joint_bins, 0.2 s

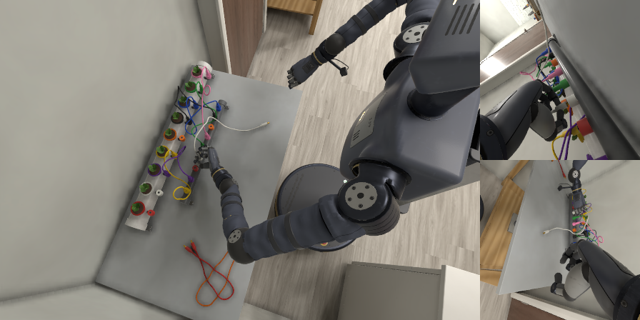R joints 57 85 -100 128 30 -18 -3, 382 -283 141, 40 -15 -90, 34 94 0, 11, tips 18 28 106, 18 66 108, 6 43 74, -10 40 66, -21 39 60. L joints 53 38 -106 75 -80 -41 71, 634 171 87, 98 14 -17, -14 99 -1, 1, tips 18 -35 106, 19 -57 107, 6 -45 62, -10 -43 55, -22 -42 51. Torso joints 782. Base. Camera 249 414 1106, 19 -28 -94, -90 -43 -5

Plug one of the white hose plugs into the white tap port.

128 128 128 128 127 128 128 30 128 128 128 128 128 128 128 128 128 128 128 128 128 128 128 129 130 129 131 129 129 126 4 127 135 131 126 120 132 128 128 128 128 128 128 128 128 128 128 128 128 128
